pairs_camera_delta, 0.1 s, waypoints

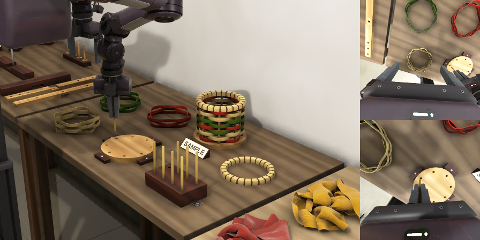R -208 -20 1895, 1 92 38, 99 4 -11, 6. L -319 -214 2016, 0 92 39, 80 23 -56, 110. Base. Camera 821, -1 -92 -39

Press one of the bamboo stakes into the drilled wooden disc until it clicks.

R: position x=+1 y=+6 z=+2 rotation rx=+0.2 ry=+0.3 rz=+0.4 grip=-6 | L: rotation rx=-0.3 ry=-0.5 rz=-0.5 | base forward=+0 left=+0 turn_left=+0.0
